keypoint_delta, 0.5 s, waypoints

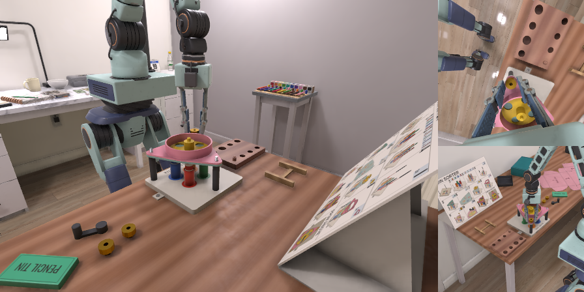R -70 244 694, -1 100 0, 100 1 -9, 34. Base. Camera 1153, 1 40 91, 100 -2 0

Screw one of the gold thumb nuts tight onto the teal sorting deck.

R499500500521500481481500520 B500500500
